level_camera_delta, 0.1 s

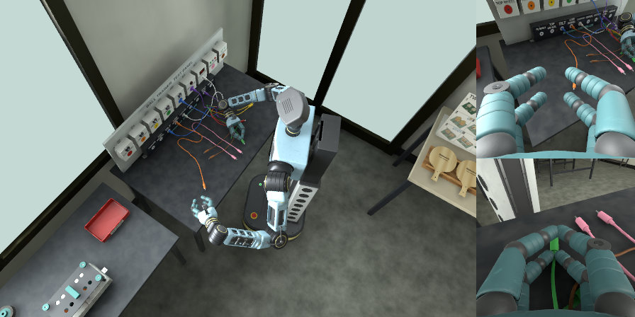R 62 1704 1011, 47 32 -82, -87 0 -50, 0, tips 19 -3 131, 19 7 132, -19 6 132, -19 -10 132. L -139 1477 517, -42 42 80, 88 0 47, 22, tips 19 19 131, 19 -19 131, -19 -19 131, -19 19 131. Base. Camera 1731, 2 89 45, 100 -3 0

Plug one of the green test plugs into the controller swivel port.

R500483500500500499500t500524485i500464474m500465474r500537475 L500500500500500500501t500500500i500500500r500500500
